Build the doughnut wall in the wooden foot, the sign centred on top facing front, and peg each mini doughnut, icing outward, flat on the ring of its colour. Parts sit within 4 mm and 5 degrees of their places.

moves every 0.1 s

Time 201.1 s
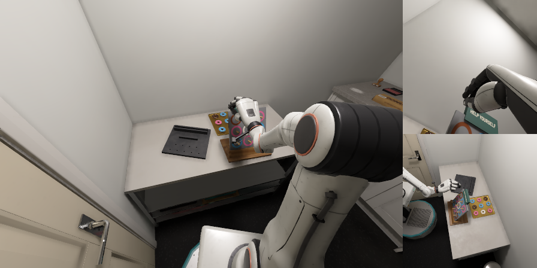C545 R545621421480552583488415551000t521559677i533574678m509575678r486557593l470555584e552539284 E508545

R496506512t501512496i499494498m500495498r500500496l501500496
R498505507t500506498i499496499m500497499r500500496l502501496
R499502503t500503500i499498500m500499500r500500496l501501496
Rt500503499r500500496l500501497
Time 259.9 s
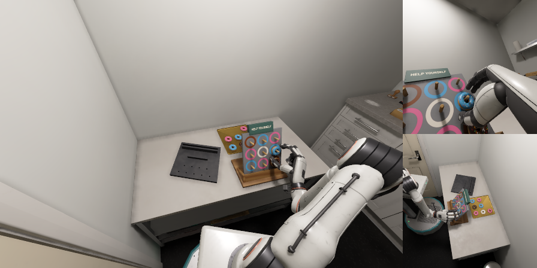C545 R613670380467529590563436544067t520519677i534608678m509608678r486558593l470556584e604575298 E508545

R498466478497499500500t501504499
R491456488496498500500t501504499
R482452505494498499500
R477451518494497497500
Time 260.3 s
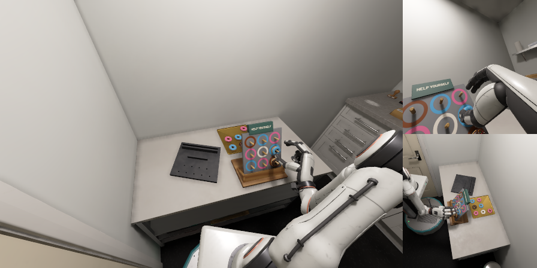C545 R610654376466534588563439548063t521524676i534608678m509608678r486558593l470556584e593556288 E508545

R474450524494497496500
R475452524494498495500
R475453526495498494500
R475456529495497493500
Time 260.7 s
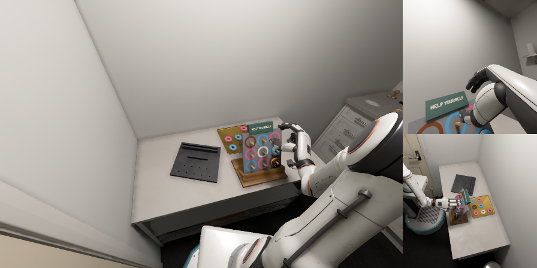C545 R600634386465544583556439556063t521524676i534608678m509608678r486558593l470556584e570540278 E508545

R476459535495497493500
R477464541494498494500
R480472545493499494500
R482479549492499495500
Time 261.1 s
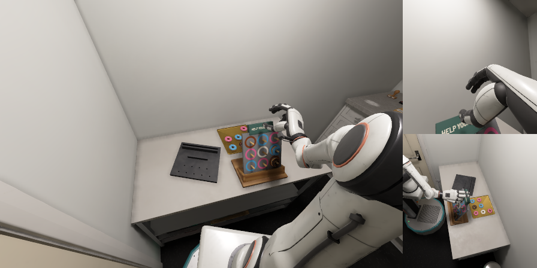C545 R590621403467555576548441564063t521524676i534608678m509608678r486558593l470556584e558536272 E508545

R484488553492500495500
R485498555490501496500
R483511552488502496500
R480521546486503496500
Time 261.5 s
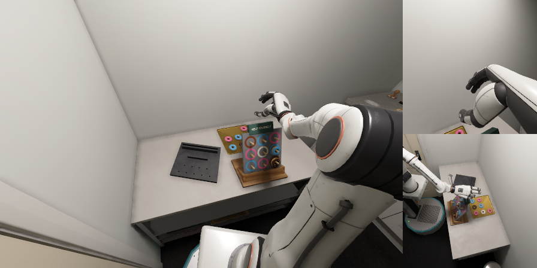C545 R583621425470569566545449573063t521524676i534608678m509609678r486558593l470556584e557538280 E508545

R478532537484504496500
R477539530482504496500
R477544523482504495500
R477546517483504495500
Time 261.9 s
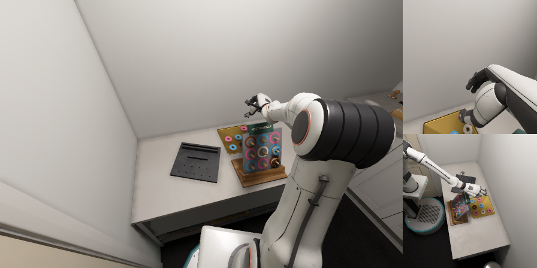C545 R574638438477585547546467582063t521524676i534608678m509609678r486558593l470556584e555543293 E508545

R478548512483504495500
R479548510483504495500
R480547509484504495500
R481545508485504494500
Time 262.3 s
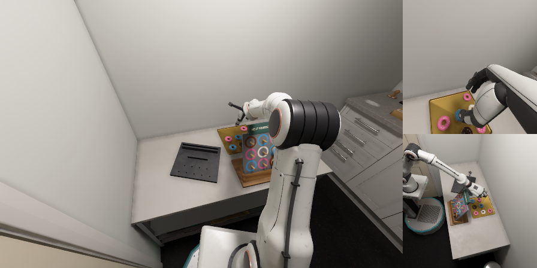C545 R565660441486596525549485586063t521524676i534608678m509609678r486558593l470556584e551551306 E508545

R480547507486504493500
R480547507487504493500
R482547506489504493500
R485544505491503494500
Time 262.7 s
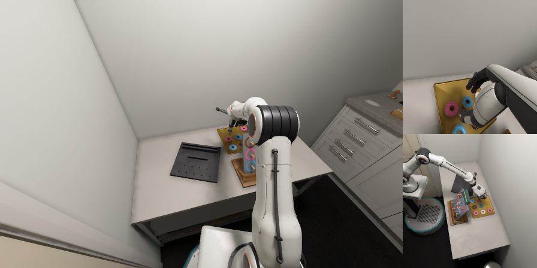C545 R557680443496600505554498584063t521524676i534608678m509609678r486558593l470556584e545564320 E508545

R490539502494502496500
R495531501
R499523500
R500516499
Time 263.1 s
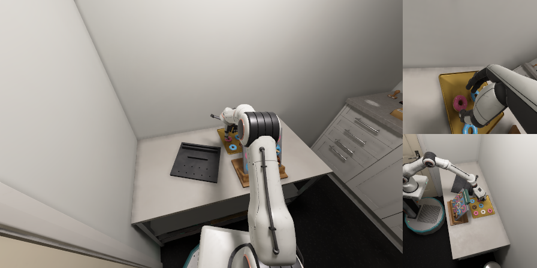C545 R555695444500600499555501583063t521524676i534608678m509608678r486558593l470556584e543573327 E508545

R501510499
R500507499500500500500
hold
hold
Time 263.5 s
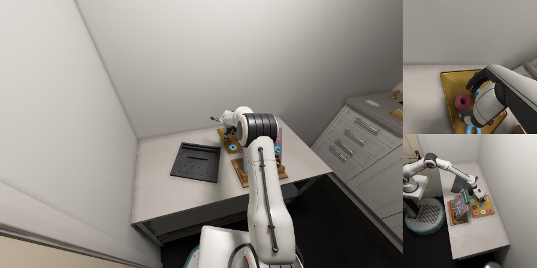C545 R555699444500600499555501583063t521524676i534608678m509609678r486558593l470556584e543575328 E508545

R501498499
hold
hold
hold
hold
hold
R501499499
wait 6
R501503499
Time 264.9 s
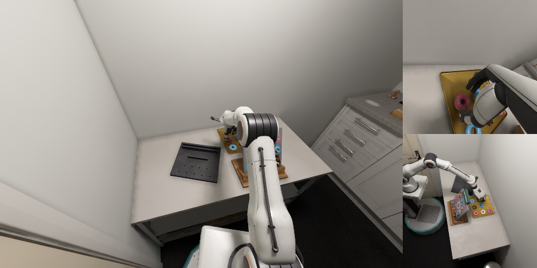C545 R555699444500600499555501583063t521524676i534608678m509609678r486558593l470556584e543575328 E508545

R501507500
R500511500
R500512499
R500512499
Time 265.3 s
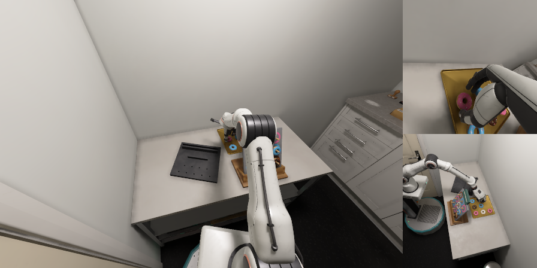C545 R555703444500600499555501583063t521524676i534608678m509609678r486558593l470556584e543578329 E508545

R501511499
R501508499
R501505499
R500501499
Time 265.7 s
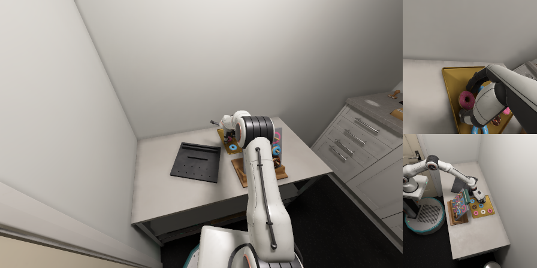C545 R555707444500600499555501583063t521524676i534608678m509609678r486558593l470556584e543580331 E508545

hold
hold
hold
Rt500504500i500496500m500495500
R500500499
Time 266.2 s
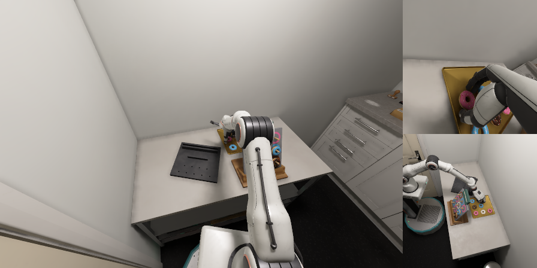C545 R555707444500600499555501583061t521525676i534607678m509607678r486558593l470556584e543580331 E508545

Rt500504500i500496500m500495500
Rt500504500i500496500m500495500
Ri500496500m500495500
R501500499t500504500i500496500m500499500
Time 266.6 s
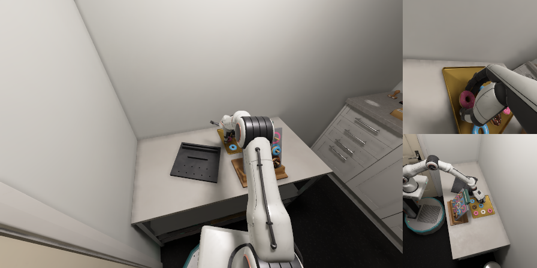C545 R555707444500600499555501583051t521528677i534601678m509601678r486558593l470556584e543580331 E508545

Rt500499500i500496500m500501500
Rt500502500i500501500m500498500
Rr500500498l500500498
Rt500503500i499501500r500500497l500500497
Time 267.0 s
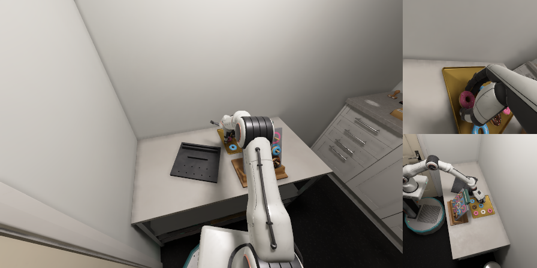C545 R555707444500600499555501583051t521529677i534602678m509601678r486558592l470556583e543580331 E508545

R501498498i499499500r500500496l500500497
R501487498
R502472499
R505456499502501502500
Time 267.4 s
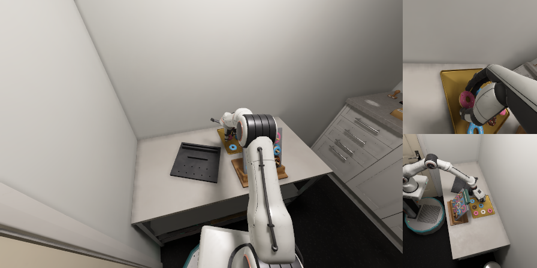C545 R555700444500600500555500583050t521529677i533601678m509600678r486557589l470556581e543577329 E508545

R509449496504503504500
R514446494506504506500
R519446494507505507500
R522449493509505508500
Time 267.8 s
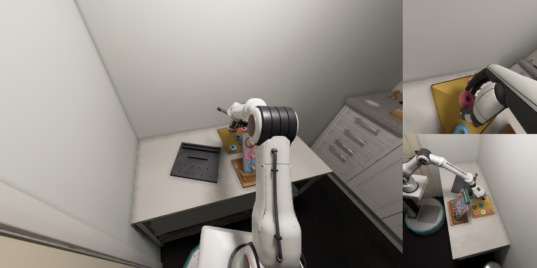C545 R561677443491599510561497580050t521529677i533601678m509600678r486557589l470556581e546563319 E508545

R523449493510505509500
R524449492511506509500
R523450492511506508500
R523450492511506508500
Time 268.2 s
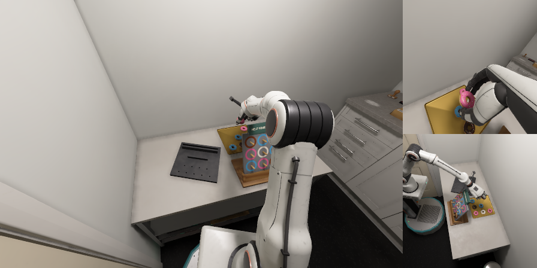C545 R570655441481594528568492573050t521529677i533601678m509600678r486557589l470556581e551551306 E508545

R522450491512505508500t500503499i500499500m500498499l500501499
R523451489513506507500
R524454486512506507500
R526456483512507508500t500502500l501500500
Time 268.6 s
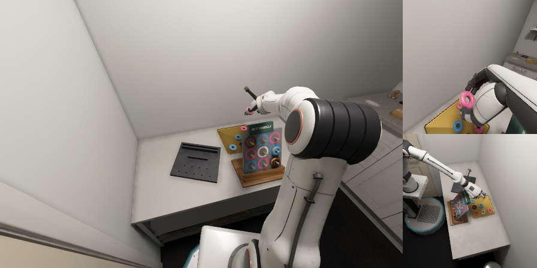C545 R580634437474584547575487565049t522530676i533601678m509600678r486557589l469557580e553543293 E508545

R529460478513507509500
R531465471513508509500
R532473465512509509500
R531484459510510509500
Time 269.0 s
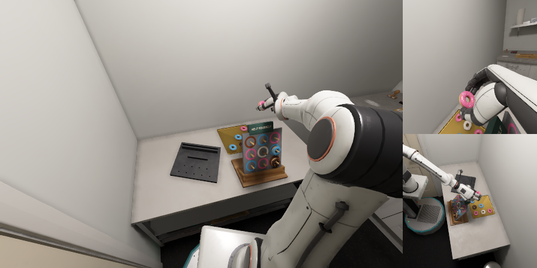C545 R593620426471570565584487552049t522530676i533600678m509600678r486558589l470557580e554537279 E508545

R530496454509510509500
R528506452506510508500
R526514452504510508500
R524519452503510508500
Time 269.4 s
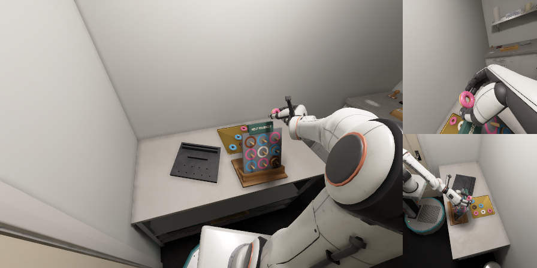C545 R605622406474560576593493537048t522530676i533600678m509600678r486558589l470557580e552534267 E508545

R523522452503510508500
R520524453503511507500
R518528453503511508500
R512533458502510508500
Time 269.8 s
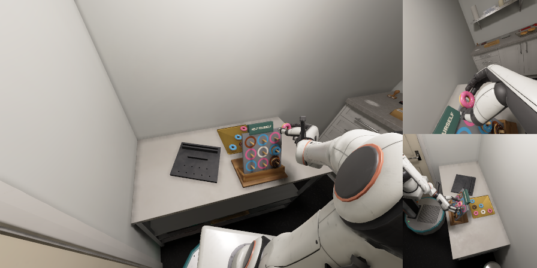C545 R614632386480552583598503522048t522530676i533600678m509600678r486558589l470557580e550533261 E508545

R506538464500509508500
R500537481499506506500
R497531497499504505500
R496522508
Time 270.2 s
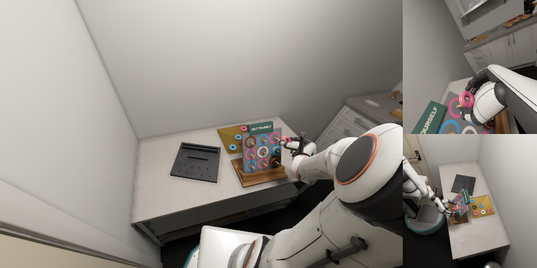C545 R614646380483551584598511513048t521530676i533600678m509600678r486558589l470557580e554534265 E508545

R496513511
R497507510
R498504507
R499501503
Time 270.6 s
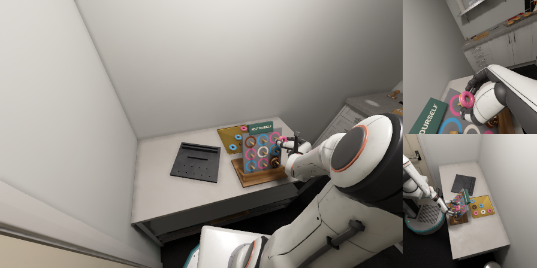C545 R613649384483551584598511514048t522530676i533600678m509600678r486558589l470557580e556535270 E508545

hold
hold
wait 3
R498502503
R496504507
